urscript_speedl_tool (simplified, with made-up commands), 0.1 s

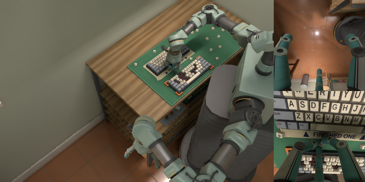R 172 1353 1032, 0 100 0, 96 0 27, 8, tips 0 -6 145, 13 7 146, -14 7 146. L -5 1142 418, 0 100 0, 34 0 94, 142, tips 0 82 147, 71 -41 147, -71 -41 147. Base. Camera 1386, -3 84 54, 100 4 0

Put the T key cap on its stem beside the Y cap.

right: speedl(in_tool([-0.039, 0.041, -0.096, -0.01, 0.03, 0.89]), a=5)
right: rq_move(255)
right: set_thumb([0.000, 0.000, 0.000])
right: set_index([0.000, 0.000, 0.000])
right: set_middle([0.000, 0.000, 0.000])
left: speedl(in_tool([0.000, 0.000, 0.000, 0.00, 0.00, 0.00]), a=5)
left: rq_move(0)
left: set_thumb([0.000, 0.000, 0.000])
left: set_index([0.000, 0.000, 0.000])
left: set_middle([0.000, 0.000, 0.000])
set_base([0.000, 0.000, 0.00])
